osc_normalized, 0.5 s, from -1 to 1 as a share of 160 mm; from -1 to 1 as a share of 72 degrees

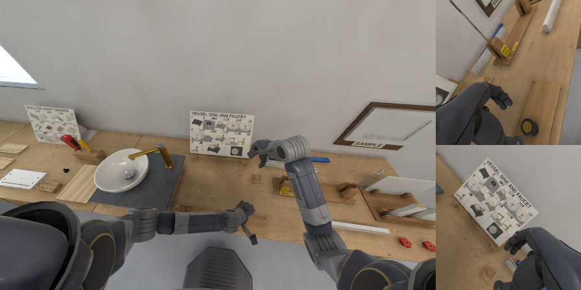R 500 -118 1154, 0 0 -100, 96 28 0, 54, tips 15 12 124, 24 82 125, 7 81 125, -10 40 66, -22 39 59. L 330 -102 876, 0 0 -100, -76 65 1, 54, tips 15 -12 125, 23 -81 125, 6 -82 125, -10 -40 66, -22 -40 59. Base. Camera 111 9 1679, 65 8 -76, 13 -99 0

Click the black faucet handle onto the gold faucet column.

[-0.001, -0.001, 0.000, 0.000, 0.000, 0.000, -0.13, 0.000, 0.000, 0.000, 0.000, 0.000, 0.000, 0.000, 0.000, 0.000, 0.000, 0.000, 0.000, 0.000, 0.000, 0.000, -0.002, -0.005, -0.030, 0.001, 0.001, -0.007, -0.13, 0.000, 0.000, 0.000, 0.000, 0.000, 0.000, 0.000, 0.000, 0.000, 0.000, 0.000, 0.000, 0.000, 0.000, 0.000, 0.000, 0.000, 0.000]
